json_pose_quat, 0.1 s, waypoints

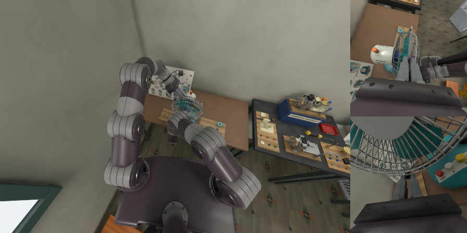R 522 75 125, 97 8 -23, -12 -69 -71, 12. L 537 29 342, -13 -62 -77, -98 20 1, 8. Base. Camera 13 9 898, 54 7 -84, 12 -99 0
{"right": {"position": [0.522, 0.075, 0.125], "rotation": [0.269, -0.733, 0.284, -0.557], "gripper": 0.012}, "left": {"position": [0.537, 0.029, 0.342], "rotation": [0.266, 0.595, -0.728, 0.212], "gripper": 0.008}, "base": [0.000, 0.000, 0.000]}

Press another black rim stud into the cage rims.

{"right": {"position": [0.535, 0.074, 0.123], "rotation": [0.272, -0.735, 0.282, -0.554], "gripper": 0.000}, "left": {"position": [0.535, 0.031, 0.341], "rotation": [0.266, 0.596, -0.728, 0.211], "gripper": 0.000}}
